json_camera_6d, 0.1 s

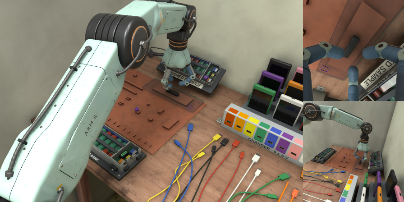R 80 -58 987, -3 78 62, 62 -47 63, 33, tips 0 -25 133, 21 12 133, -21 12 132. Camera 608, 4 -78 -62
{"arm": {"position": [0.080, -0.058, 0.987], "rotation": [-0.785, -0.406, 0.468, 0.619, -0.471, 0.629], "gripper": 0.033, "thumb": [0.000, -0.025, 0.133], "index": [0.021, 0.012, 0.133], "middle": [-0.021, 0.012, 0.132]}}

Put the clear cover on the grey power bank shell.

{"arm": {"position": [0.080, -0.054, 0.989], "rotation": [-0.785, -0.406, 0.468, 0.619, -0.471, 0.629], "gripper": 0.034, "thumb": [0.000, -0.025, 0.133], "index": [0.022, 0.012, 0.133], "middle": [-0.021, 0.012, 0.133]}}
